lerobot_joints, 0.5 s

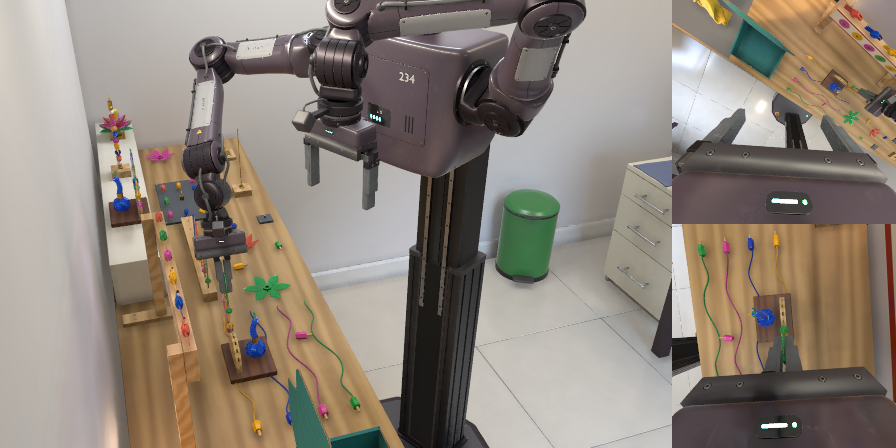R joints 73 68 -107 110 -39 -8 63, 423 -224 175, 19 33 -93, 87 -49 0, 4. L joints 149 27 -126 104 -75 48 156, 452 145 559, 0 0 -100, 0 -100 0, 110. Torso joints 924. Base. Camera 1202 837 1083, -63 -59 -50, -68 73 0
{"right_j1.pos": 72.5, "right_j2.pos": 67.8, "right_j3.pos": -107.3, "right_j4.pos": 109.8, "right_j5.pos": -39.1, "right_j6.pos": -8.0, "right_j7.pos": 63.2, "right_grip.pos": 3, "left_j1.pos": 149.1, "left_j2.pos": 27.0, "left_j3.pos": -126.4, "left_j4.pos": 103.7, "left_j5.pos": -75.1, "left_j6.pos": 48.1, "left_j7.pos": 155.9, "left_grip.pos": 100, "t1.pos": 923.7, "forward.pos": 0.0, "left.pos": 0.0, "turn_left.pos": 0.0}

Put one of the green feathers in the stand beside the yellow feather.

{"right_j1.pos": 71.5, "right_j2.pos": 66.9, "right_j3.pos": -107.6, "right_j4.pos": 108.9, "right_j5.pos": -38.0, "right_j6.pos": -8.3, "right_j7.pos": 62.8, "right_grip.pos": 0, "left_j1.pos": 149.1, "left_j2.pos": 27.0, "left_j3.pos": -126.4, "left_j4.pos": 103.7, "left_j5.pos": -75.1, "left_j6.pos": 48.1, "left_j7.pos": 155.9, "left_grip.pos": 100, "t1.pos": 923.7, "forward.pos": 0.2, "left.pos": 0.0, "turn_left.pos": 0.0}
